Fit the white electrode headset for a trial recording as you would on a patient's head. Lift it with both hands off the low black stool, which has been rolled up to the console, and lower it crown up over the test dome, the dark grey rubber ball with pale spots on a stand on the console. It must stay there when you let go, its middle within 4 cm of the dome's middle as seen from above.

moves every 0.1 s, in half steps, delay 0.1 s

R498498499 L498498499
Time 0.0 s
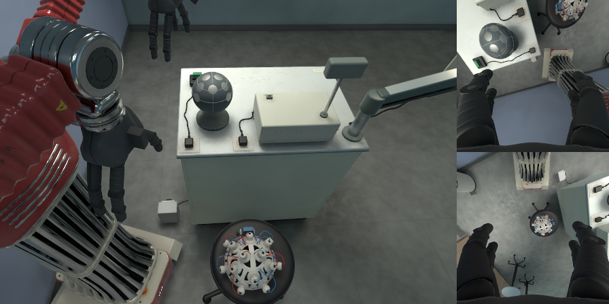C553 R461603316500600500526500597126t518426647i518574647m482574647r482426647e422560245 L465602423501600500474500403126t518574647i518426647m482426647r482574647e404565474

R503508499501498496500t500504500i500496500m500496500r500504500 L494510506498492499500t500496500i500504500m500504500r500496500e492508505
R511526498504494489500t500507500i500493500m500493500r500507500 L485528512498480499500t500493500i500508500m500508500r500492500e476514513
R521548495507488479500t500510500i500490500m500490500r500510500 L479550518494466498500t500490500i500510500m500510500r500490500e468534523
R529570491508484471500t500510500i500490500m500490500r500510500 L476570519492454499500t500490500i500510500m500510500r500490500e466552528
R531584490509484469500t500509500i500490500m500490500r500510500 L481582512491446501500t500491500i500510500m500510500r500490500
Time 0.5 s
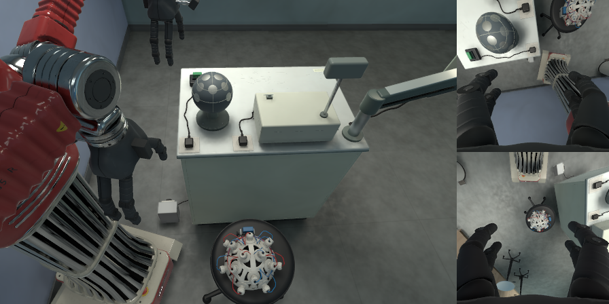C553 R466613314513599505518493598110t518437647i518563647m482563647r482437647e422565238 L462612426502600496497496400111t518563647i518437647m482437647r482563647e398571479

R532590493509484469500t500507500i500489500m500489500r500511500 L490586505491442501500t500493500i500511500m500511500r500489500
R531588492507484469500t500505500i500489500m500489500r500511500 L501584496490442503500t500495500i500511500m500511500r500489500e482518508
R526590492507484469500t500505500i500489500m500489500r500511500 L509586486490442503500t500495500i500511500m500511500r500489500e500516506
R524588494506486470500t500506500i500489500m500489500r500511500 L521586476490442503500t500494500i500511500m500511500r500489500
R522590493504488472500t500507500i500489500m500489500r500511500 L533586467490440505500t500493500i500511500m500511500r500489500
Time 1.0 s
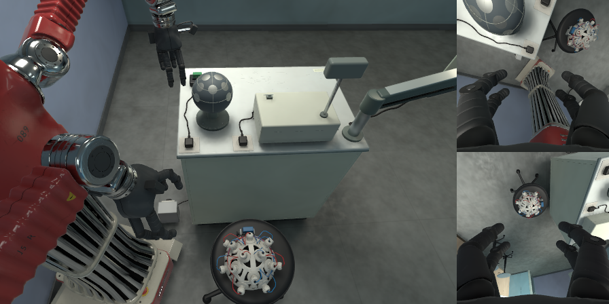C553 R474637313538591515500484599084t518447647i518547647m482547647r482453647e422579228 L463635423504599488547488413085t518553647i518453647m482453647r482547647e396577481

R522588493503488474500t500508500i500489500m500489500r500511500e499554478 L543582456491442507500t500492500i500512500m500512500r500488500
R519580494503490475500t500509500i500489500m500489500r500511500e499552480 L550574450492446505500t500491500i500512500m500512500r500488500
R514572497501492479500t500509500i500490500m500490500r500510500e501552485 L551568446492452505500t500491500i500510500m500510500r500490500
R510554497502494484500t500509500i500495500m500495500r500505500e500544489 L547554453492460504500t500491500i500505500m500505500r500495500e575654493
R507544498501494485500t500509500i500496500m500496500r500504500 L540544459492466504500t500491500i500503500m500503500r500497500e558640481
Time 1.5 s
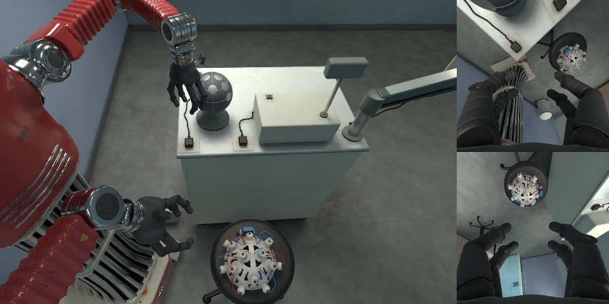C553 R479656312553582520489483598059t518459647i518533647m482533647r482467647e422591224 L474653411504598482580486442058t518541647i518467647m482467647r482533647e413596481

R507540498500494487500t500505500 L538536459495470502500t500494500e553606470
R508550496501496485500t500505500 L546544449494466504500t500495500e558600457
R510566495502494482500t500503499i500496499m500496499r500504499 L565556432494460506500t500498499i500503499m500503499r500497499e571606439
R512578496501492479500t500508498i500488497m500488497r500512497 L576564419490456509500t500494499i500510498m500510498r500491498
R512582496499492478500t500503500i500500499m500500499r500500499 L581560412490454509500t500498500i500501500m500501500r500499500
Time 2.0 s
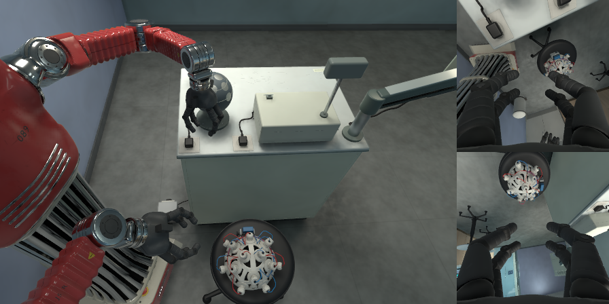C553 R482673311564573525480484597042t518469646i518527646m482527646r482473646e421607221 L491668394505597476596489476044t518532646i518472646m482472646r482528646e434633467

R510580495499494478500i500503500m500503500r500497500 L578554413491456507500t500497500i500502500m500502500r500497500
R510580497499494478500i500506501m500506501r500494501 L576552413493458508500t500500501i500495501m500495501r500504501
R507586498499494478500t500499500 L579552410493458508500
R510586497499494478500e478584507 L580550408491460507500t500501500
R510588497499494478500e475582510 L580548408491462507500r500502500
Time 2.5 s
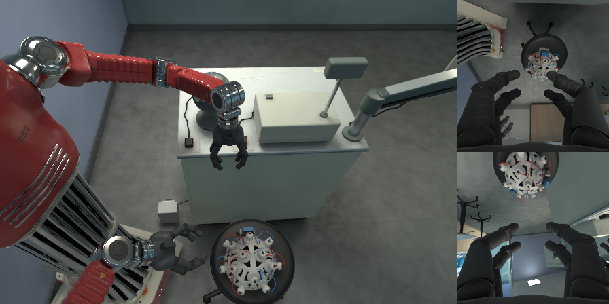C553 R486695310575560528472490596044t518470647i518530646m482530646r482470646e417629221 L512683370506596471599498514044t518530647i518470647m482470647r482529647e450648442

R507586498499494478500e472584513 L578546407491462507500
R507586498499494478500e469584516 L576544406491462507500
R507586498499494478500e467582522 L575542404491462507500
R507580498499496480500e467574526 L573540405493464508500
R504576499500496481500e470570530 L568540407493466508500
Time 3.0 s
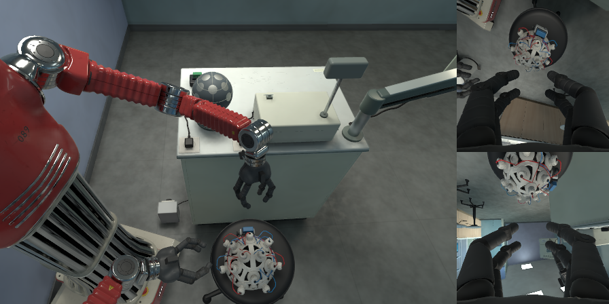C553 R488719310583545532466496594044t518469647i518530646m482530646r482470646e409651227 L532695344508594466588509546045t518531647i518470647m482470647r482530647e461650411

R503564499499498485500 L557532419494470506500
R501552498498498489500 L545526435494476506500
R500530500499498491500 L529514462495484502500
hold
R499500502 L502500501
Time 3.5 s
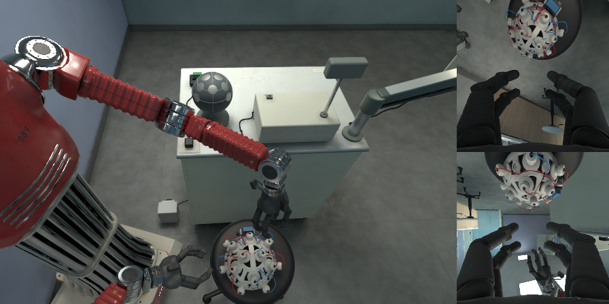C553 R489731310587538533464500593044t518469647i518530646m482530646r482470646e404661232 L542701329509593464578516560045t518531647i518470647m482470647r482530647e465645392

hold
hold
hold
hold
R497492501 L497494501
L497494501
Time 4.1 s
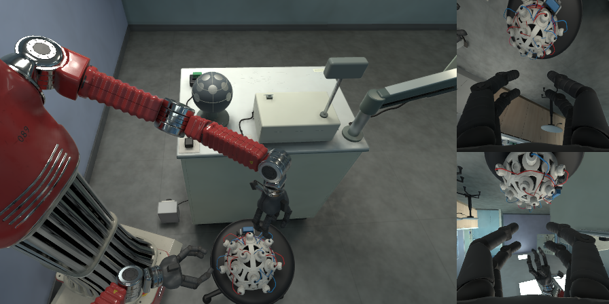C553 R489731310587538533464500593044t518469647i518530646m482530646r482470646e404661232 L542701329509593464578516560045t518531647i518470647m482470647r482530647e465645392

hold
hold
hold
R498502499e487516500 L497502501
R498514499e468544499 L497514501e504512508
R497530501e457566501 L497528501e505524510
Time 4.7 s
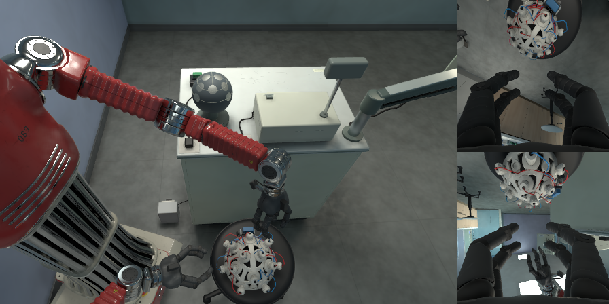C553 R489731310587538533464500593044t518469647i518530646m482530646r482470646e402664232 L542701329509593464578516560045t518531647i518470647m482470647r482530647e465647393

R498540499e456576505 L499538502e507534511
R498548499e458580510 L500548500e506538506
R498548499e464574510 L500548500e504540506
R497542501e474566508 L498542499e504542506
R499538502e481560506 L498538499e505542508
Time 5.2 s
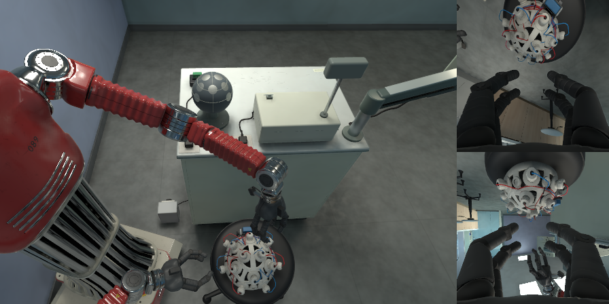C553 R489742310586538533464500593044t518469647i518530646m482530646r482470646e393680233 L542713329509593464578516560045t518531647i518470647m482470647r482530647e466654394

R499538502e481558506 L499538502e505540508
R497538501e483556505 L499538502e505542508
R498534499e486554503 L498534499e505540508
R498536499e483556505 L498536499e505542508
R497540501e482558508 L497540501e505544508
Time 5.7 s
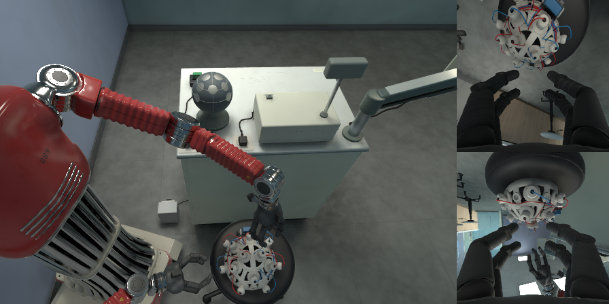C553 R489754310587538533464500593044t518469647i518530646m482530646r482470646e387699235 L542725329509593464578516560045t518531647i518470647m482470647r482530647e468668397

R499536502e485554507 L499536502e505540508
R499538502e484556509 L497538501e506540506
R500536500e485554507 L498534499e507538509
R498536499e483556507 L498534499e507540509
R500524500e484552503 L500524500500498500500e510536512
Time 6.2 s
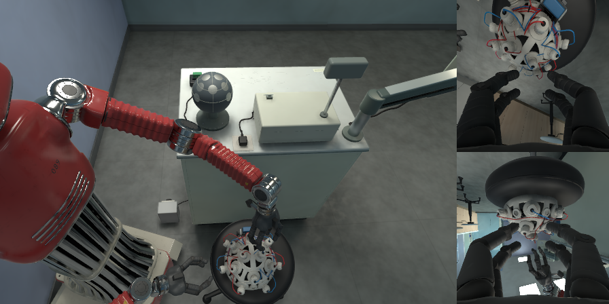C553 R489764310586538533464500593044t518469647i518530646m482530646r482470646e384710236 L541735329509593464578516560045t518531647i518470647m482470647r482530647e469676399

R500512500e486540503 L500510500e509522512
Re488520504
R498496499
hold
hold
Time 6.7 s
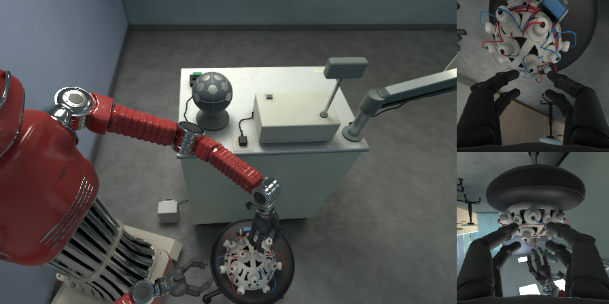C553 R489767310587537533464500593044t518469647i518530646m482530646r482470646e381718237 L542738329509593464578516561045t518531647i518470647m482470647r482530647e471681401

hold
R510500502 L499508497496502499500
R521502506 L500518494492502497500
R525504507500502500500 L501522492491500497500
R521504506 L499518491492500499500
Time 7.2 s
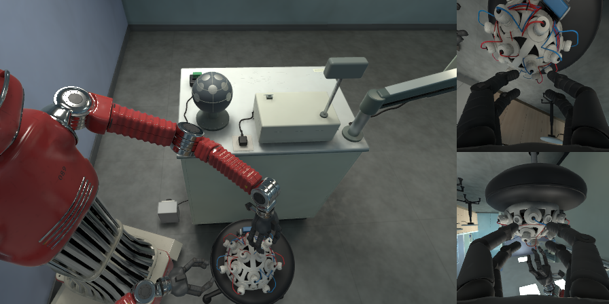C553 R492768310587537533464500593044t518469647i518530646m482530646r482470646e384718239 L542741328510591461579517559045t518531647i518470647m482470647r482530647e470683401

R512502502 L498510493494500498500
R506500502 L499504496496500499500
hold
hold
hold
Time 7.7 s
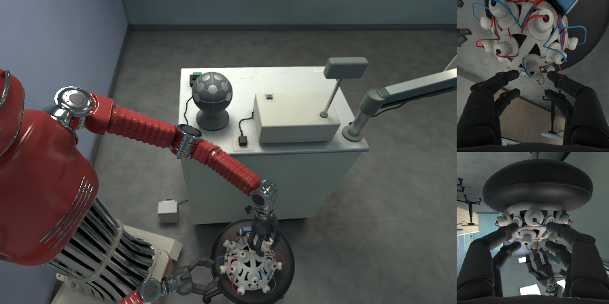C553 R495769311587537532465500594044t518469647i518530646m482530646r482470646e385719241 L542743327511590457579519559045t518531647i518470647m482470647r482530647e469684401

hold
hold
R498498499
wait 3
R508504507t500503500i500497500m500497500r500503500 L501506492t500497500i500504500m500504500r500496500
R519510513t500503499i500496499m500496499r500504499 L502516484i500505499m500505499r500496499
R526512516t500511497i500484496m500484496r500516496 L503526480t500489497i500516496m500516496r500484496
R529512513t500502500i500499500m500499500r500501500 L504528482t500498500i500502500m500502500r500498500
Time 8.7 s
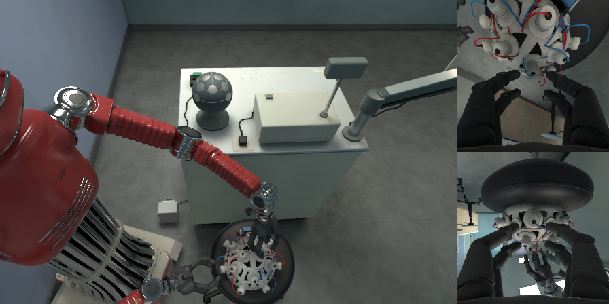C553 R496770312587537533465500594041t518471646i518528646m482528646r482472646e386720243 L542745325510590457579519559041t518529647i518472647m482472647r482528646e469684398

R529512513t500503501i500499501m500499501r500501501 L502528484t500497501i500502501m500502501r500498501
R524508509t500501501i500500502m500500502r500500502 L502522490t500498502i500496502m500501502r500499502
R516506508t500503501i500498501m500498501r500502501 L501516492
R511502506t500504501i500496501m500496501r500504501 L500510494t500494500m500505500r500496500
R505500504t500504500i500496500m500496500r500504500 Lt500494500m500505500r500495500
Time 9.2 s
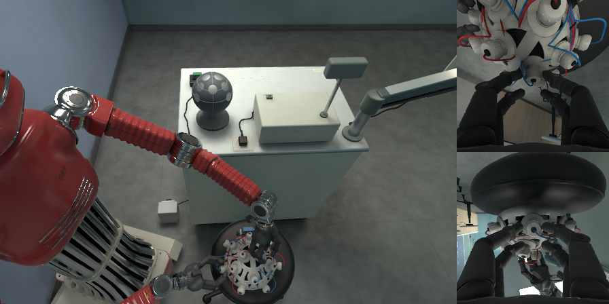C553 R504774315587537533465500594028t518478646i518522646m482522646r482478646e391721251 L543753321510590457579519559030t518522647i518476647m482480647r482520647e469685390

Rt500505500i500495500m500495500r500505500 Lt500499500m500505500r500495500
Rt500506500i500495500m500495500r500505500 Lm500505500r500495500
Rt500501500i500501500m500495500r500505500 Lt500501499m500505500r500495500
Rt500499499i500500499m500495500r500505500 Lm500505500r500495500
Rt500499499i500500499m500495500r500505500 Lm500505500r500495500
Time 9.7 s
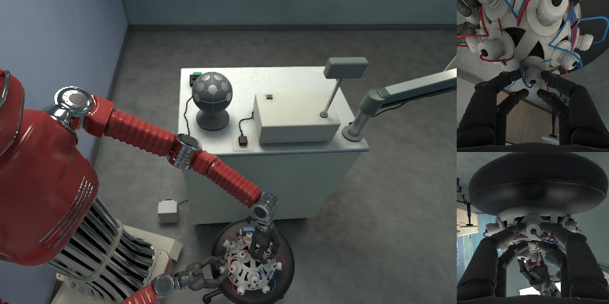C553 R504774315587538532465500594022t518482647i518520647m482516647r482484647e392721251 L543753321510590457579519559029t518520647i518475647m482486647r482515647e469685390

Rm500495500r500505500 Lm500505500r500495500
Rm500495500r500505500 Lm500505500r500495500
Rm500495500r500505500 Lm500505500r500495500
Rm500495500r500505500 Li500502500m500503500
Rt500502500i500497500m500497499r500503499 Lt500492498i500512497m500510495r500490495
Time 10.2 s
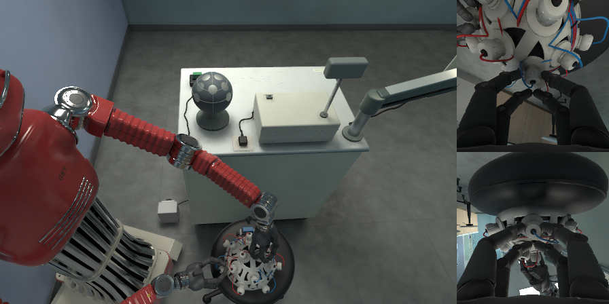C553 R504774315587538532465500594024t518481647i518520647m482508647r482492647e392721251 L543753321510590457579519559029t518520646i518475647m482493647r482508647e469685390

Rt500511496i500484494m500485492r500515492 Lt500483494i500524491m500522487r500478488
Rt500518493i500474489m500476486r500524486 Lt500476489i500533484m500532478r500468479
Rt500513494i500481492m500483490r500517490 Lt500477488i500532484m500532478r500468478
Rt500514495i500481493m500482491r500518491 Lt500477488m500532478r500468478
Rt500516494i500478491m500479489r500521489 Lt500477489i500532484
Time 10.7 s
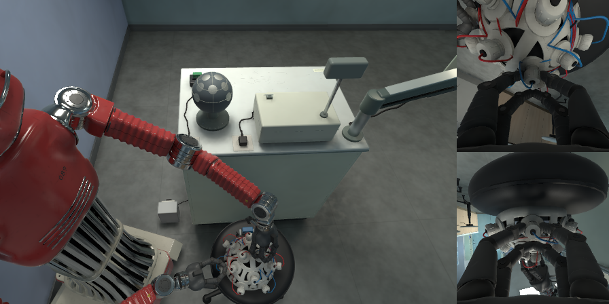C553 R504774315587538532465500594018t519483646i518517646m482505645r482495645e392721251 L543753321510590457579519559019t518516646i518481645m482495645r482505645e469685390

Rt500518492i500475488m500476486r500524486
Rt500512495i500483493m500484492r500516492
Rt500510496i500485494m500486493r500514493
R499494502t499513495i500481493m500483491r500517491 L499494497
Rt499511496i500485494m500486493r500514493
hold
Rt500513495i500481493m500482491r500518491
Rt500516493i500478490m500479488r500521488
R500488500t500519491i500473487m500475484r500525484 L498486499
R500472500t500522490i500470485m500472482r500528482 L498472499
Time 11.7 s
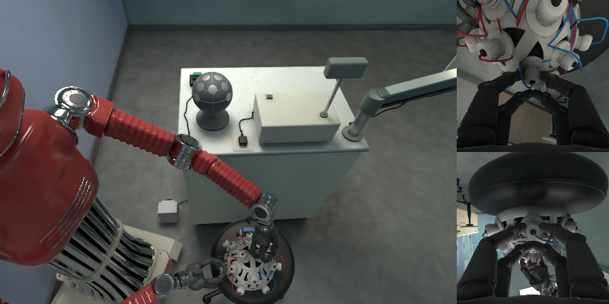C553 R504774315587538532465500594018t519484646i518517646m482505645r482495645e392720250 L543753321510590457579519559019t518516646i518481645m482495645r482505645e469685390

R499450502t499523488i500467482m500469479r500531479 L499452502
R499434504t499520491i500470485m500472483r500528483 L499434502
R499414504t499522489i500467482m500469480r500531480 L497412503
R499396504500496500500 L496396505500498500500
R498382506500494500500 L497382509500494500500
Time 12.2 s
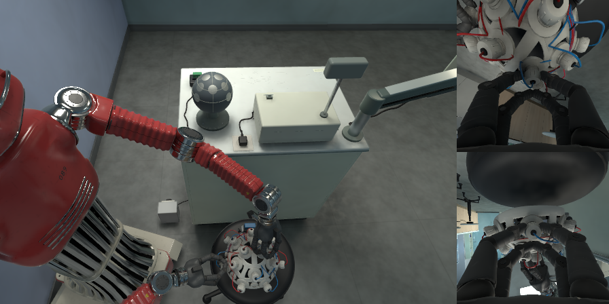C553 R504756316587538533465500594017t518484645i518517646m482505645r482495645e397713239 L543735321511590457579519559019t518517646i518482645m482495645r482505645e471680397

R498378506500492500500 L495378513500492500500
R497382508500490500500e542436449 L494382517500492500500
R497380508501488498500e543428452 L494380521500490500500
R496384511501486498500 L491384524499486502500
R496384511500484500500 L491382531499484502500
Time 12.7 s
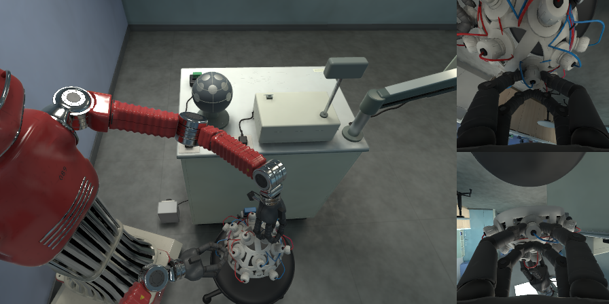C553 R504725318584537540457500590017t518484645i518517646m482505645r482495645e408695226 L542704326515590458573519566019t518517646i518482645m482495645r482505645e475669406

R497386514500484500500 L489384536502484501500
R498386518500482500500 L488384540500484500500
R496390524500480500500 L486386544500482500500
R495390526501480498500 L486388550500480500500
R495390530501478498500 L484388556500478500500
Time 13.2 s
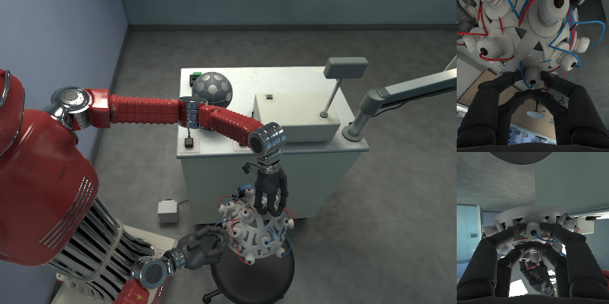C553 R503696323576537553443500582017t518484645i518517646m482505645r482495645e418674220 L539675338521590461562518576019t518517646i518482645m482495645r482505645e476658415

R493396536501478498500 L479394563499478502500
R493398542501478496500 L479394571499478502500e497460533
R492406546504476495500 L476402572502476501500e492464535
R492410550506476494500 L474406578500476500500t500476488i499531485e485448554
R491414554507476492500 L472410583500476500500e475434570
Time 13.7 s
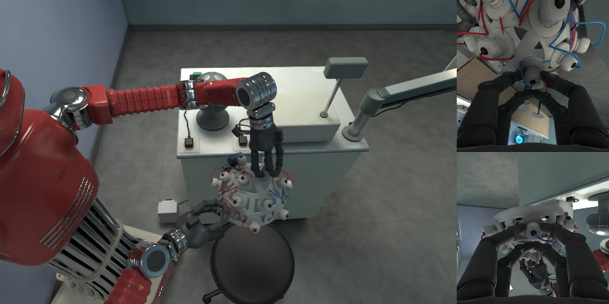C553 R501671334565533568428499569017t518484645i518517646m482505645r482495645e426654221 L534650356528590466546518587019t518517646i518482645m482495645r482505645e474647426

R488418564507476492500 L471416592499476502500e466428575
R488426568509476493500 L469422593499476502500e462438571
R489432571512478491500 L467428598499476502500e458444570
R487438576512478491500 L467434603502478501500e453456564
R485444582512478491500 L464442604500478500500e449464565
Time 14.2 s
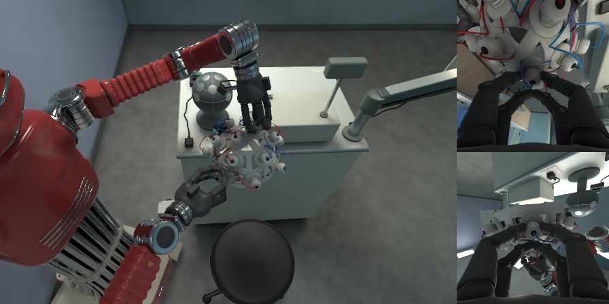C553 R499654351553523581416499555016t518485645i518517646m482505645r482495645e432643227 L527633379534590472529519594019t518517646i518482645m482495645r482505645e466633442

R485452584511478493500 L464450606499478502500e449472560
R484456590511480493500 L462454612499480502500e441474562
R483462594511482493500 L462460612499480502500e441482557
R481468595513482494500 L459466613500482500500
R479472599513482494500 L461472614500482500500
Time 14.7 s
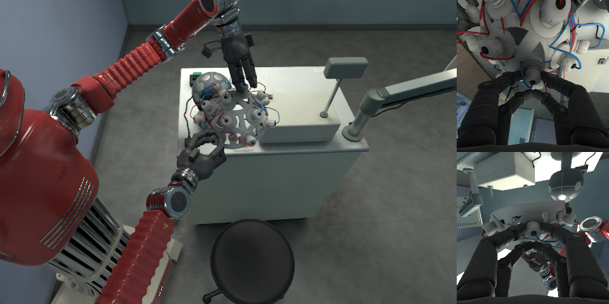C553 R495642377537511592407500537016t518485645i518517646m482505645r482495645e442636246 L516621410539590479510519598019t518517646i518482645m482495645r482505645e449626461

R479480599510484495500 L462480612500484500500i499531486
R478486603508486496500 L461484614499486502500i499530486
R477492604505490498500 L461490614501488503500i499530486
R475496606505490498500 L462496612502490501500i499530486
R472500607505492498500t500521491 L462502612500492500500i499530486e438510537
